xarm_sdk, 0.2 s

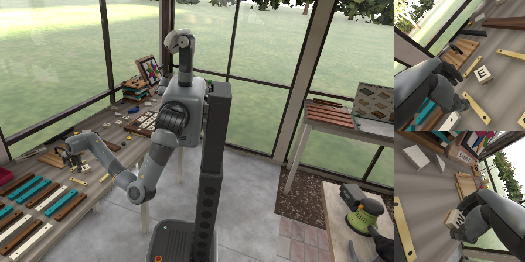R 235 -765 936, -33 -9 -94, 24 -97 1, 35, tips 17 21 123, 26 72 124, 6 72 124, -13 42 57. L 551 121 935, 0 0 -100, -81 59 0, 45, tips 17 -16 124, 26 -77 125, 6 -78 125, -13 -40 67. Base. Camera -53 1026 1744, 3 -86 -51, -99 -8 8
right.set_servo_cartesian([235.3, -764.7, 936.4, 179.5, 20.2, 13.6])
right.set_gripper_position(307)
right.move_thumb(16.6, 20.7, 123.3)
right.move_index(25.8, 71.8, 124.4)
right.move_middle(5.6, 72.0, 124.3)
right.move_ring(-13.5, 42.0, 56.6)
left.set_servo_cartesian([550.8, 120.5, 934.8, 179.8, 0.1, -126.0])
left.set_gripper_position(394)
left.move_thumb(16.6, -16.2, 123.6)
left.move_index(26.3, -76.9, 124.6)
left.move_middle(5.6, -77.5, 124.8)
left.move_ring(-13.1, -40.2, 66.6)
base.move(0.0, 0.0, 0.0)

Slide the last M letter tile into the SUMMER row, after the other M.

right.set_servo_cartesian([245.8, -765.8, 936.2, 179.5, 20.2, 23.6])
right.set_gripper_position(179)
right.move_thumb(18.0, 39.6, 118.7)
right.move_index(24.8, 62.1, 122.5)
right.move_middle(5.6, 62.1, 121.3)
right.move_ring(-13.3, 41.5, 56.9)
left.set_gripper_position(396)
left.move_thumb(16.6, -15.5, 123.5)
left.move_index(26.2, -77.1, 124.6)
left.move_middle(5.6, -76.9, 124.8)
left.move_ring(-13.1, -40.2, 66.7)
